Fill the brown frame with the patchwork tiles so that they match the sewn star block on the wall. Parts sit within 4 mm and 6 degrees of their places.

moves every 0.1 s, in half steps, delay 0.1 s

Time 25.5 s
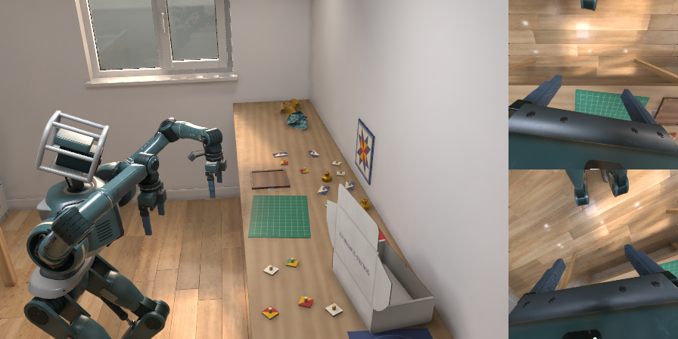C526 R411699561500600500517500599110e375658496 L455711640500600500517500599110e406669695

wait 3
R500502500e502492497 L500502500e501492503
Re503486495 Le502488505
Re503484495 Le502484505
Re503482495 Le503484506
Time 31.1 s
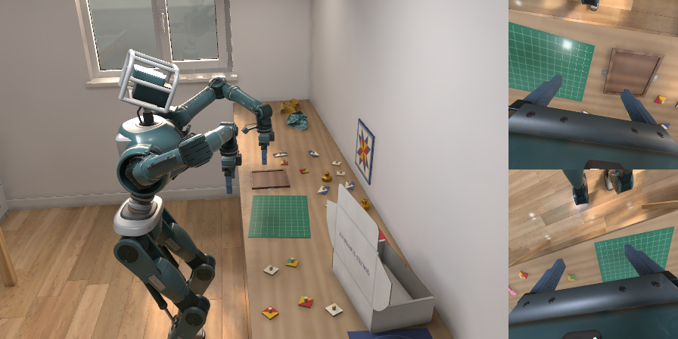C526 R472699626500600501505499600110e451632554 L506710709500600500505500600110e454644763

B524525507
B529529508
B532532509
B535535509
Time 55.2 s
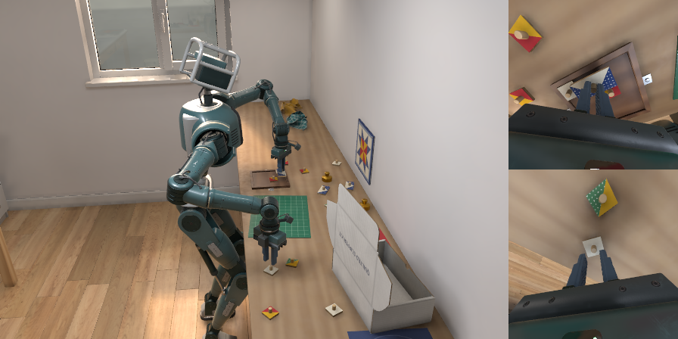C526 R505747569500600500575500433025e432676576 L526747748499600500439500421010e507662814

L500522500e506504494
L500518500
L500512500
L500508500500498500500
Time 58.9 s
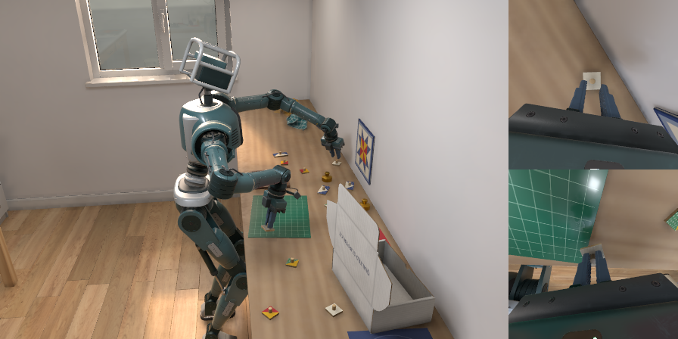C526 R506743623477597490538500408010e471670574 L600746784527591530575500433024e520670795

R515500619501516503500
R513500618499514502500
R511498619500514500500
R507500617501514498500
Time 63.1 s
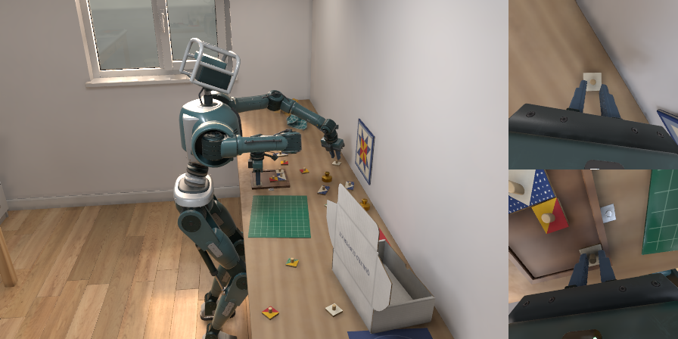C526 R497753730500600500500500400025e530675667 L600748784527591530575500434024e520671795

R500488500 L506532510
R501474498 L507520508500500500476
R502456492 L502510504
R507444479501502498500
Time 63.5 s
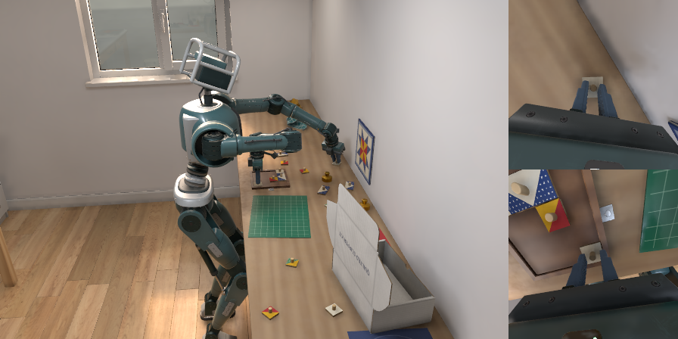C526 R497750730500600500500500400025e530674667 L601753786527591530575500434014e520675793

R515458446499504497500
R522482413498506495500
R526498393498506495500e507474398
R529500388498506495500 L500500500
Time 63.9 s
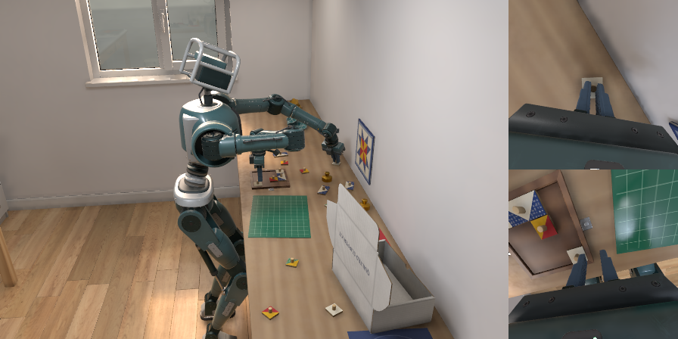C526 R500743717503600500497500400025e532668656 L601753786527591530575500434010e520675793

R529500388498508495500 L498492496
R528502387499508493500 L495480493
R528502387499508493500e468484378 L489458487
R528500387498506495500e455480378 L480446479500502500500
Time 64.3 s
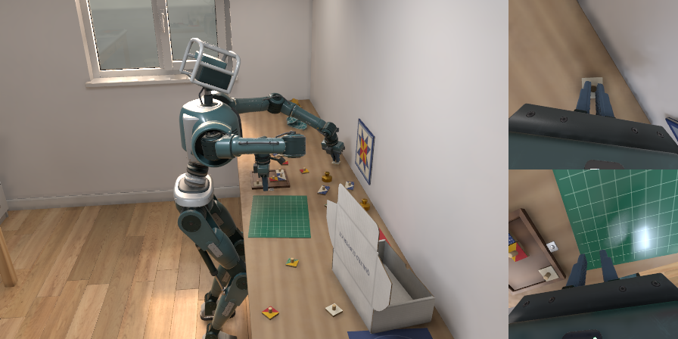C526 R506743694508600500492501400025e530664632 L600751785527591530575500434010e520674793

R529500388498506495500e440484374 L459452467500510500500
R529500388497508494500e428490376 L441470455500520500500
R529500388497508494500e413492382 L425486446500528500500
R531500389497508494500e395510378 L415496440499534502500
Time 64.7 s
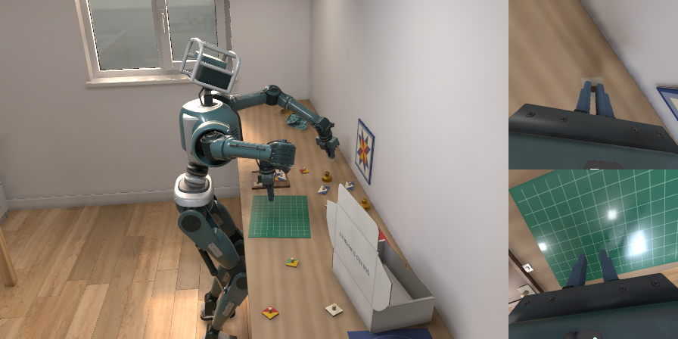C526 R512743670512599498487500401025e518661606 L591742778531591528568500427010e517665800

R531500389499508493500e373530384 L409500437499538502500
R528502387499508493500e359538399 L408502436499538502500
R527500384497508494500e357532419 L408500436499538502500
R526500386497506494500 L409500437499538502500
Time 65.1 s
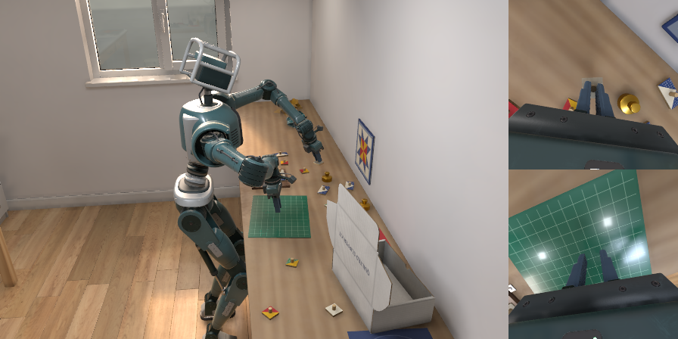C526 R518743647516599498481501402025e493665582 L573742765537591519546500411010e512660808

R528500387497506494500 L409500437500536500500
R529500388497508494500 L408502436500536500500e497492501
R529500388497508494500 L408502436501536503500e503492495
R530500386497508494500 L409502437501538503500e507496488
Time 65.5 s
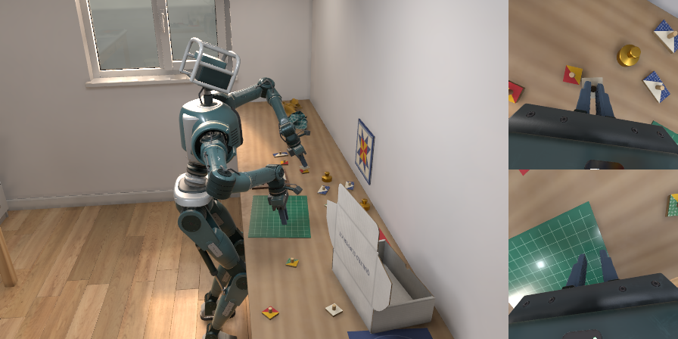C526 R523743624520598495476500403025e466670573 L554742752540591509522500402010e510658811

R529500385497506494500 L408502436500538500500e512500484
R529500385497506494500 L409502437500538500500e515506481
R529500388498506492500 L420506443499534502500e518508476
R529500388497508494500 L435510452499528502500e519510474
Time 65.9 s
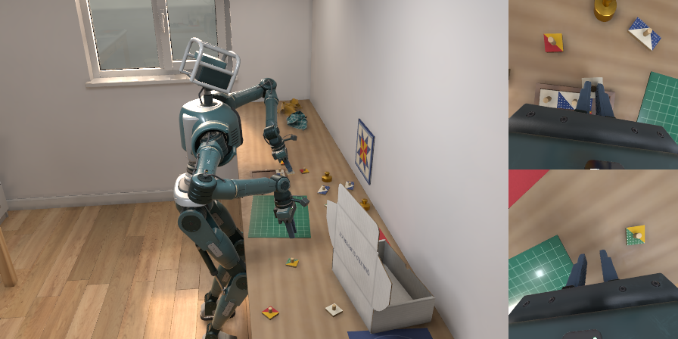C526 R529743600524597493472500404025e451674572 L535742739541591498495501400010e512658808

R529500388497508494500 L459514467499518502500e516512477
R528500387497508494500 L477516480500512500500e513510482
R527500389497508494500 L492510491e507508492
R529498385497506494500 L498504496e503502499
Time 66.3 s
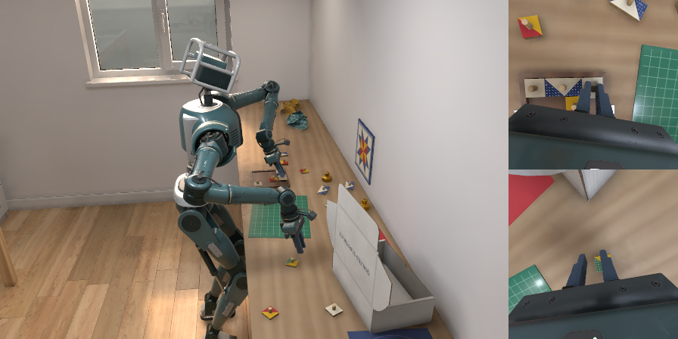C526 R535743577528595490467500406025e446675573 L527745733540591493482501402010e515660803

R530500386497506494500
R529500388497508494500
R529500388497508494500
R528500387497508494500
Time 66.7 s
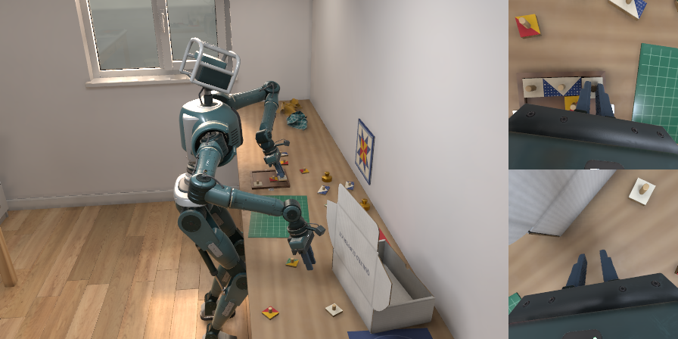C526 R540743553532594487462500408025e450674572 L527745732540591493482500402010e515661802

R528502387497506494500
R528504390496506495500
R528506398496506495500
R526510414498506496500
